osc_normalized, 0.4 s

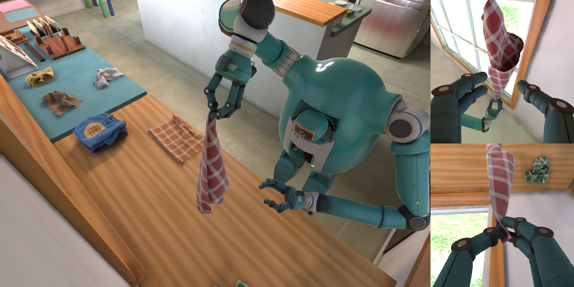R 545 -90 1350, 53 2 -85, -2 100 1, 0, tips 0 -2 142, 12 7 145, -12 5 145. L 416 33 975, 71 -60 38, 65 76 0, 45, tips 0 32 146, 12 -30 147, -12 -31 147. Base. Camera 868 252 1761, -46 -49 -74, -72 69 0

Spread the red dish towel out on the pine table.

[0.000, 0.000, 0.000, 0.000, 0.000, 0.000, 1.00, 0.000, 0.000, 0.000, 0.000, 0.000, 0.000, 0.000, 0.000, 0.000, 0.000, 0.000, 0.000, 0.000, 0.000, 0.000, 0.28, 0.000, 0.000, 0.000, 0.000, 0.000, 0.000, 0.000, 0.000, 0.000, 0.000, 0.000, 0.000]
